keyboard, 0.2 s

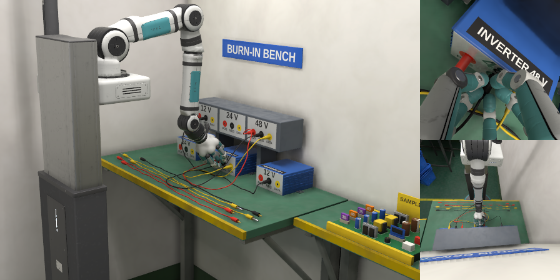R 47 694 2307, 50 75 43, 44 20 -87, 17, tips 0 -17 146, 13 -4 145, 9 12 146, -11 14 147, -17 -5 147. Base. Camera 752, 0 25 97, 100 -1 0

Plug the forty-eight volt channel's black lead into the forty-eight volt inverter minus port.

> a6 f2 s4 z9 index 2 -1 0 little -1 -1 0
